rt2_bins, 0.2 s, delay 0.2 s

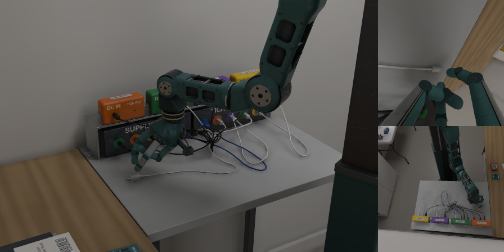R 466 131 867, 35 53 -77, 43 64 63, 32, tips 0 29 106, 19 11 152, -19 11 152. Base. Camera -411 1004 1563, 57 -70 -43, -77 -63 0

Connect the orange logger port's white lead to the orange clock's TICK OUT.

0 128 128 128 128 128 128 200 128 128 128 128 128 128 128 128 128 128 128 128
